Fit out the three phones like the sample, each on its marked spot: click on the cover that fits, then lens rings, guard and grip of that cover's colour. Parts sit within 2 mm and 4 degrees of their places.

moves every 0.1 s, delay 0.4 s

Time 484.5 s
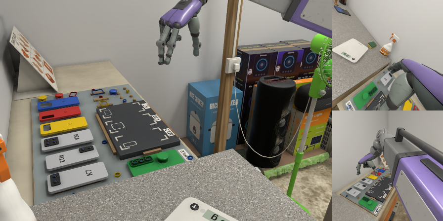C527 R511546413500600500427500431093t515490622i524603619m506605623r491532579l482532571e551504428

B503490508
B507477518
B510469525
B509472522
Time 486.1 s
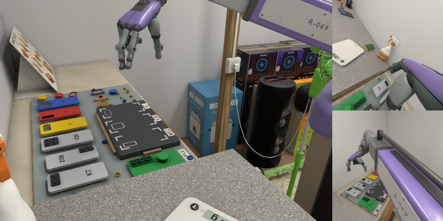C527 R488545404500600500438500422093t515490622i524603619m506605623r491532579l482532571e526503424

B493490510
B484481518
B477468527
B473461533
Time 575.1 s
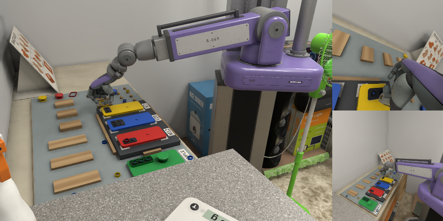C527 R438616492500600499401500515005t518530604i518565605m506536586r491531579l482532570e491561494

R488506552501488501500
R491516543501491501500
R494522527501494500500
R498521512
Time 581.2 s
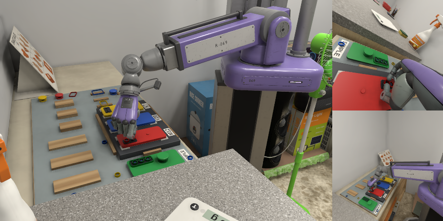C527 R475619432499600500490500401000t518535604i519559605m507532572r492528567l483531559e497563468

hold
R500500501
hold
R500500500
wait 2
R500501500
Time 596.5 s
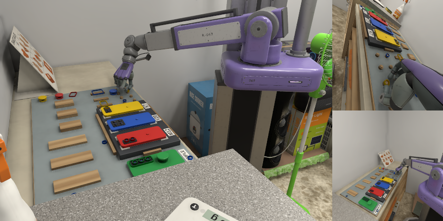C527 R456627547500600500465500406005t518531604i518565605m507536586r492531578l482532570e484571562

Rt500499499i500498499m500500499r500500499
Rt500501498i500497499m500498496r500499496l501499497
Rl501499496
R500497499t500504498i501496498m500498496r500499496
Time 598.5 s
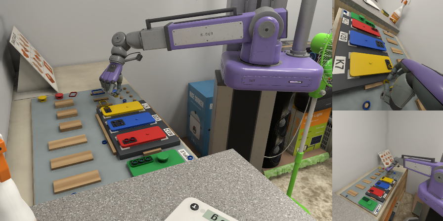C527 R449616505500600501465501406000t518535604i519559604m507532573r492528567l483531559e480561529

R498507483
R500508495
R500505499
hold
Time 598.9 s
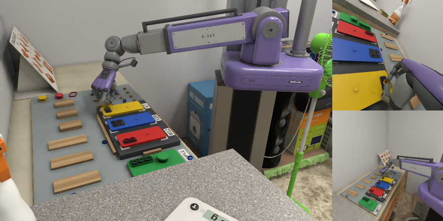C527 R446616486500600501465501406000t518535604i519559604m507533572r492529566l483531559e477561512

hold
hold
R500501500
R500503501
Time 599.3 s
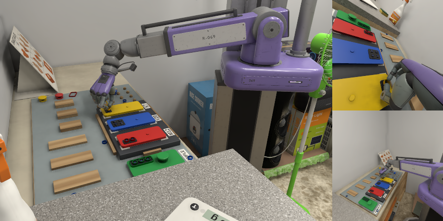C527 R446619484500600500465500406000t518535604i519559604m507533572r492529566l483531559e477563509

R500504501
R500503500
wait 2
R501503499t500505497i501493496r500500497l501500500
R501504499i501492496m500500499l501500499
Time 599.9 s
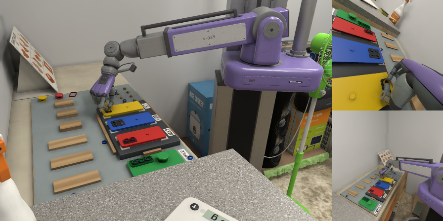C527 R445620484500600500465500406000t518535604i519559604m507533572r492529566l483531559e476564509

R501505499m500500498r500500497
R500506500
hold
hold
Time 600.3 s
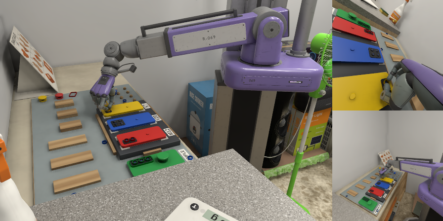C527 R445620484500600500465500406000t518535604i519559604m507533572r492529566l483531559e476565509

R500502500r500500498l501500500
R500498500
hold
hold
R501499499
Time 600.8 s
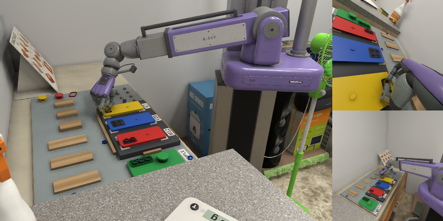C527 R445620484500600500465500406000t518535604i519559603m507533570r492529565l483531557e476565509

hold
hold
Rt500504497i501494496
Rt500501499i500498499r500500499
R500500500t500499500i500501500r500500501l500500501
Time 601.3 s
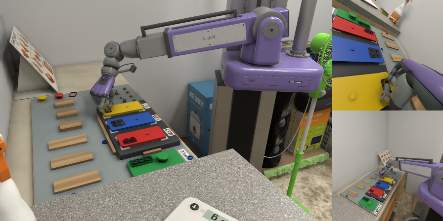C527 R445620484500600500465500406000t518535605i519559604m507533570r492529564l483531557e476565509

Rr499500500l499500500
R501493501t500498500r500500499l500500499
R502487504i500502501r500500499l501500500
R506488518t500497500i499504501m500500504r500500503l500500502
R510494532t500497500i499505501m500501506r500499505l500500508
R514499544m500502507r499502508l500501510
R515501549m500502507r499501506l500501506
R516502551m499502506r499501504
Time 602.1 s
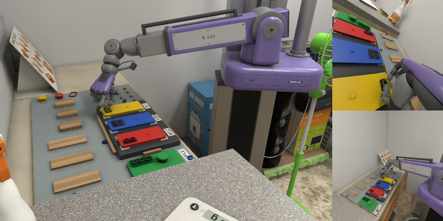C527 R446617485500600500465500406000t518533605i519560605m507533570r492528564l483531556e477563510

R515504549t500500499m500501503r500501503l500501502
R513508542m500501503r500501503l500501502
R510513533m500501503l500501502
R506515519r500501502l500500504
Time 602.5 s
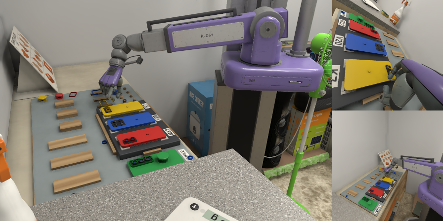C527 R451617503500600500465499406004t518530605i518565605m507535579r492529573l482531565e481562523

R503514507m500501502l500500504
R500508500m500500502l500500502
R500503498l500500501
Rm500500502
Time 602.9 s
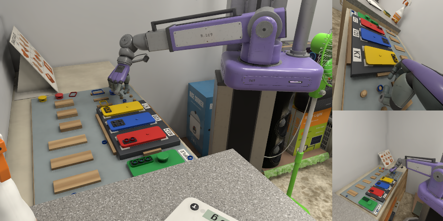C527 R456621519500600499465499406005t518530604i518565605m507536583r492530576l482532567e485565537

R501500499
hold
hold
R501503499
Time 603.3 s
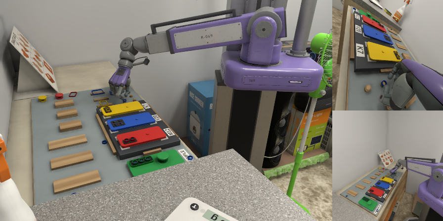C527 R456624520500600500465500406005t518530604i518565605m507536585r492531578l482532570e485568538

R501506499
R501506499
R501504499
R501502499
hold
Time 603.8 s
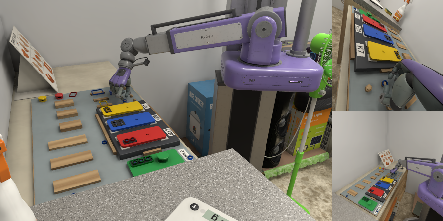C527 R456625520500600500465500406005t518530604i518565605m507536586r492531578l482532570e485568538

hold
Rt499501500i500498499
Rt500505501i501495499
Ri501495499
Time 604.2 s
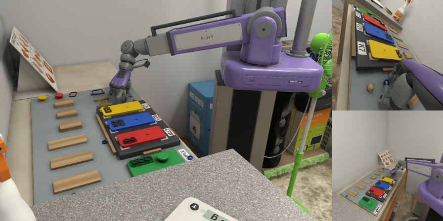C527 R456627520500600500465500406005t518531604i518565605m507536586r492531578l482532570e486570538

Rt500504500i501495499
Ri501495499
Rt500498499i500499499
Rt500501497i500497498m500499497r500499497l501500498
Ri500498498m500498496r500499496l502499496
Rt501504498i501496498m500498496r500499496
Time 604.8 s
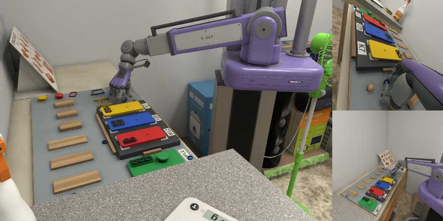C527 R456626520500600500465500406000t518535605i519559604m507536586r492531578l482532570e486570538

R500494499t500503499m500498496r500499496l501499496
R501487498m500498496r500499496l501499496
R501477492m500499496r500499496l501500496
R502472484m500499496r500499496l501500497
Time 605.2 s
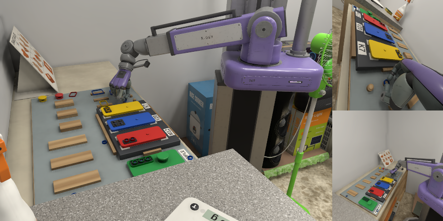C527 R456627519500600500465500406000t518534603i519559604m507535583r492530575l483531567e486570538

R503478467m500499496r500499496l501500498
R505488451
R506495442m500500497r500500497l500501499
R507498440
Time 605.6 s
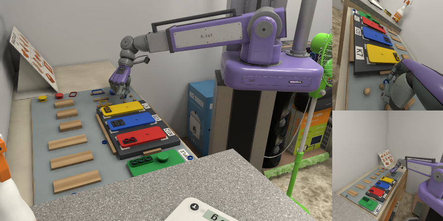C527 R456620518500600500465500406000t518535604i519559604m507533578r492529571l483530562e486566537

R506499440
R506500440m500500498r500500497l501500500
R506500440
R506500442
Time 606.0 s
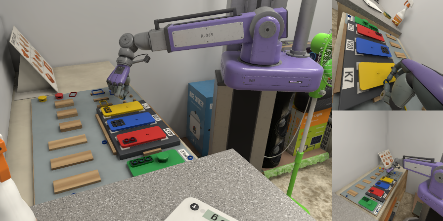C527 R458616499500600501465501406000t518535604i519559604m507532574r492529568l483531560e488561523

R506500446
R505501453
R503505469
R502509486
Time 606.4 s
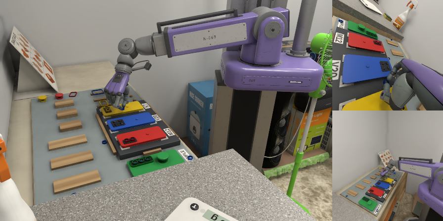C527 R460616475500600501465501406000t518535604i519559604m507532572r492529566l483531559e491561504

R501508497
hold
hold
hold
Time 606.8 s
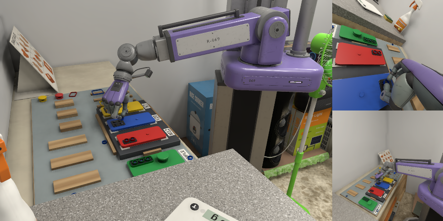C527 R462617459500600501465501406000t518535604i519559604m507532572r492529566l483531559e493561489

R499502499
R498504500
R499504500
R500503500
hold
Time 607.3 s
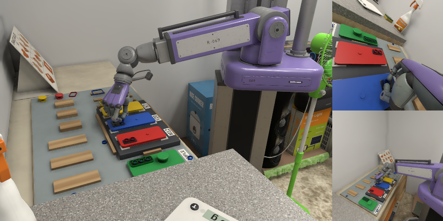C527 R462619459500600500465500406000t518535604i519559604m507532572r492529566l483531559e493563489

hold
R500503499t499504497i501493496r499501498
R500505499m500500499r499500497l500500499
R500506500t500505497m500500498
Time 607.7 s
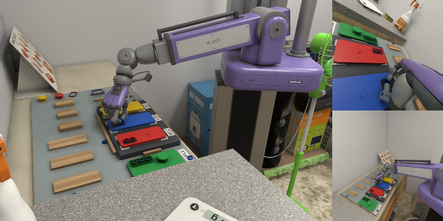C527 R461620459500600500465500406000t518535604i519559604m507532572r492529566l483531559e492564489

R500506499r500500497
hold
R500505499t500504498l501500500
R500502499
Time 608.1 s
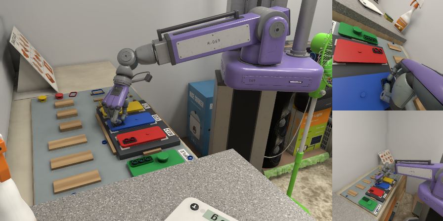C527 R461620459500600500465500406000t518535604i519559604m507532572r492529565l483531558e492564489

R500498499
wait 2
Ri502492496
Rt500505497
hold
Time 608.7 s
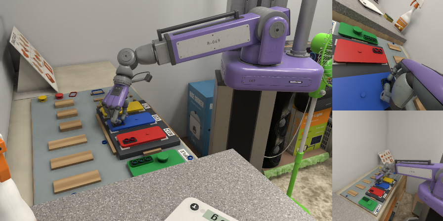C527 R461620459500600500465500406000t518535604i519559604m507532570r492529564l483531557e492564489

Rt500502498i500496498r500500499
Rt500500499i499500500r500500501l500500501
R501501499t500499500i499501500r499500500l499500500
Rr500500499l501500500
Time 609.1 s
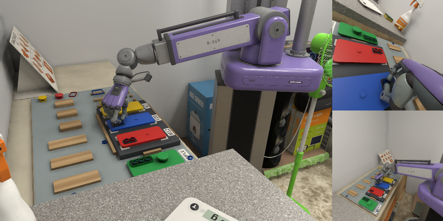C527 R461620459500600500465500406000t518535604i520559604m507532570r492529564l483531557e492564489

R500497499t500498500i500502500r500500499l501500500
R500490497500501500500t500498500i500503501
R498487488500504500500t500496500i499505501m500500503r500500503l500500502
R494490472500508500500m500502509r499501506l500500509
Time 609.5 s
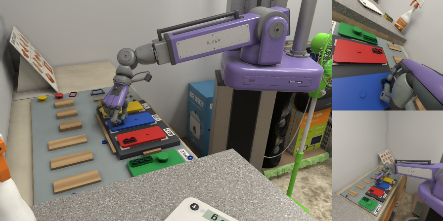C527 R461620459500600500465500406000t518535604i519559604m507532570r492529565l482531557e492564489

R491495457500512500500l500500506
R489499449500514500500m499502507r499502509l500501509
R489501446499515501500m499502505
R489501446499515501500l500501505
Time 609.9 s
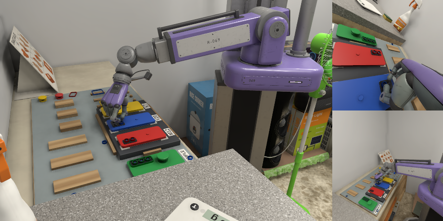C527 R461617457500600500463500407000t518532604i519562605m507532571r492529565l483531557e492562487

R489501446499515501500m500501503r500501502
R488501445500516500500m500501503l500501502
R488501445500516500500l500501502
R488501445499515501500m500501502l500501502
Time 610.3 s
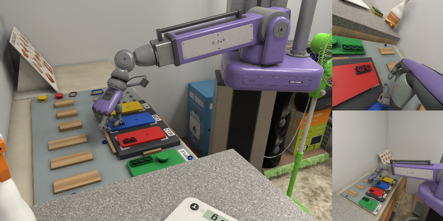C527 R457616439500600501447501415005t518530604i518565605m506535581r491530576l482531567e492561471

R489500446499515501500m500500502
R489500446499515501500m500500502
R489500446500515500500
R489501446499515500500
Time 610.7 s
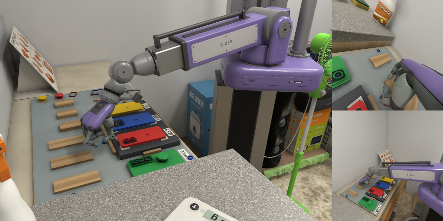C527 R451617414501600501428501430005t518530604i518565605m506536584r491532578l482532570e490562445

R490506452499514501500
R492514462500511501500
R495519476500507500500
R498519489
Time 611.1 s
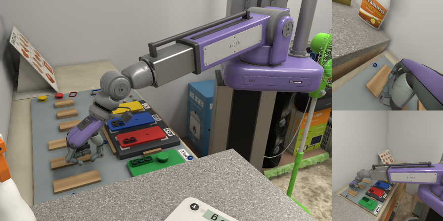C527 R447618395500600501417501444005t518530604i518565605m506536586r491532578l482532570e488563428

R500513498
hold
hold
R500499500
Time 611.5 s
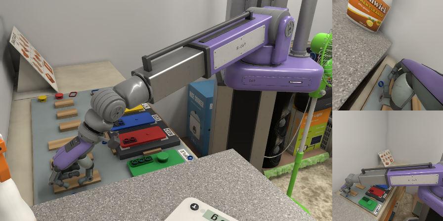C527 R443622379500600501409500458005t518530604i518565605m506536586r491532578l482532570e486567410

hold
hold
hold
R501499501
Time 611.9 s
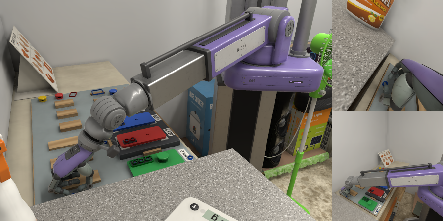C527 R443626378500600500409500459005t518530604i518565605m506536586r491532578l482532570e486570410

R501499502
hold
R500499501
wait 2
R500502501
R499506501
R499507501
R500505501
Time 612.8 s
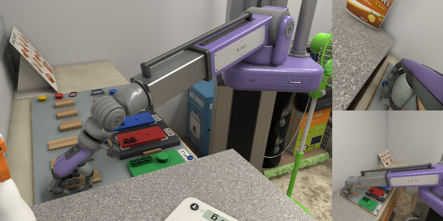C527 R443626379500600500409500459005t518530604i518565605m506536586r491532578l482532570e486570410

R501502501500501500500
hold
hold
Rt499502500i500498500
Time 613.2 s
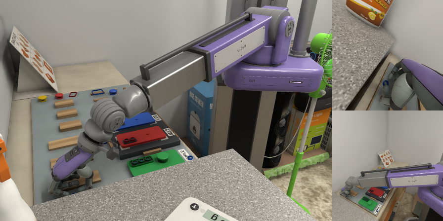C527 R443628379500600500409500459005t518530604i518565605m506536586r491532578l482532570e485572410

Rt500505500i501495499
Ri501495499
Ri501495499
Rt500502500i501495499
Rt500499499i500499499
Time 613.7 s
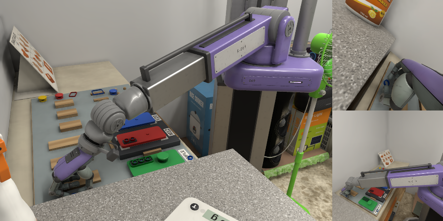C527 R443629379500600500409500459005t518530604i518565605m506536586r491532578l482532570e485573410

Rt500501498i500497498m500499497r500499496l501499498
Rm500498496l502499496
R500498500t501504498i501496498m500498496r500499496
R500493500t500504498m500498496r500499496l502499496
